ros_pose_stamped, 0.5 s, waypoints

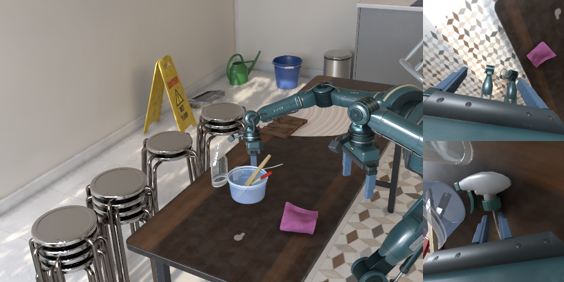R 511 -472 775, 6 33 -94, -20 -92 -33, 21. L 421 161 1069, 0 0 -100, 0 -100 0, 110. Camera 1037 1210 1800, -19 -87 -45, -97 23 -5
right_pose: {position: {x: 0.5111, y: -0.4724, z: 0.7745}, orientation: {x: -0.980, y: 0.104, z: -0.013, w: 0.169}}
right_gripper: {position: 0.0208}
left_pose: {position: {x: 0.4215, y: 0.1615, z: 1.0693}, orientation: {x: 1.000, y: 0.001, z: 0.000, w: 0.000}}
left_gripper: {position: 0.1100}

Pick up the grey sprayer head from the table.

right_pose: {position: {x: 0.5116, y: -0.4713, z: 0.7708}, orientation: {x: -0.980, y: 0.105, z: -0.014, w: 0.169}}
right_gripper: {position: 0.0000}
left_pose: {position: {x: 0.4215, y: 0.1614, z: 1.0693}, orientation: {x: 1.000, y: 0.001, z: 0.000, w: 0.000}}
